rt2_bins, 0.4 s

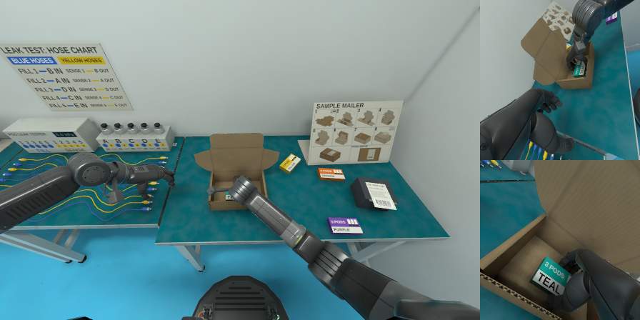R 473 10 21, 0 -1 -100, 100 4 0, 55, tips 15 12 125, 21 82 126, 4 82 125, -13 81 121, -28 79 109. L 404 279 154, 1 0 -100, -67 74 -1, 68, tips 15 -6 125, 21 -88 126, 4 -89 126, -13 -89 122, -28 -91 109. Base. Head 0 47. Camera 78 3 676, 67 0 -74, 0 -100 0

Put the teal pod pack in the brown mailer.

0 128 128 128 128 128 128 57 128 117 128 128 137 128 128 137 128 128 138 128 129 139 127 128 128 128 128 128 128 75 128 128 128 128 128 128 128 128 128 128 128 128 128 128 128 128 128 128 128 128
